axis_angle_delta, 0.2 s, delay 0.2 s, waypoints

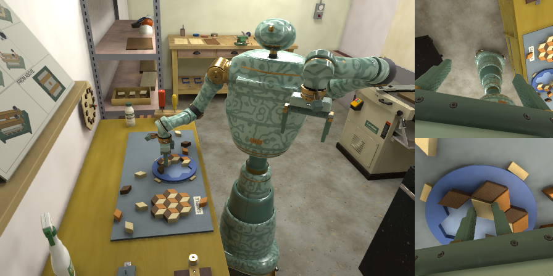R 266 -427 62, 0 0 -100, -85 -52 0, 29. L 481 200 502, 0 0 -100, 0 -100 0, 110. Base. Camera 1299 205 935, -80 -31 -52, -39 92 4

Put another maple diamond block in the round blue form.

right position: 0.0 0.0 0.0; rotation: 0.27 0.85 0.45 0.3; gripper: 3.5
left position: 0.0 0.0 0.0; rotation: 0.00 -0.98 0.20 0.1
base: 0.0 0.0 0.0
